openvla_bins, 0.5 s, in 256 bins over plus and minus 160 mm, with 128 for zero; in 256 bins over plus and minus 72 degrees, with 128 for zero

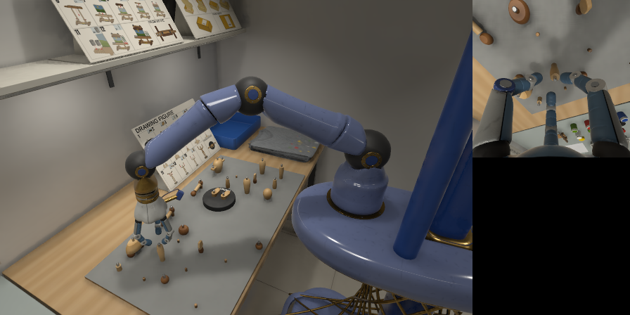R -235 236 828, 2 86 50, 11 50 -86, 34, tips 0 -25 147, 22 13 146, -22 12 146. Base. Camera 1514, -3 -86 -50

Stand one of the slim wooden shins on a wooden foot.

131 134 127 128 128 128 60 128 128 128 128 128 128 128 128 128 128 128 128
